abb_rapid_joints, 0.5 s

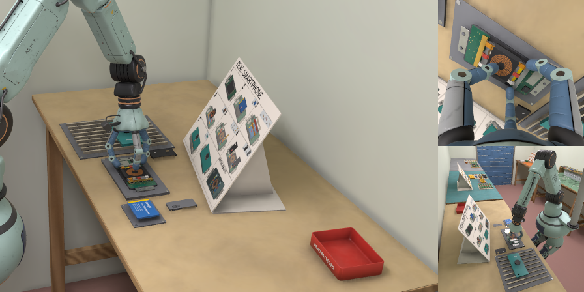R joints -26 25 115 -23 39 -44, 371 145 35, 0 -20 -98, 1 98 -20, 58, tips 0 -33 146, 35 17 147, -35 17 147. Torso joints 240. Base. Camera -189 -1517 907, 40 82 -42, 91 -41 7
MoveAbsJ [-26.3,24.6,115.5,-23.3,39.1,-44.3], vmax, fine, tool0;
g_MoveTo 58.0;
Set_thumb [0.0,-33.1,145.9];
Set_index [35.0,17.4,146.8];
Set_middle [-34.5,17.4,146.6];
Set_torso [239.8];
Set_base [0.0,0.0,0.0];

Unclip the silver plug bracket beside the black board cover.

MoveAbsJ [-26.6,24.7,115.1,-23.2,39.4,-44.1], vmax, fine, tool0;
g_MoveTo 38.2;
Set_thumb [0.0,-27.9,143.6];
Set_index [20.8,12.2,143.0];
Set_middle [-20.8,12.2,143.0];
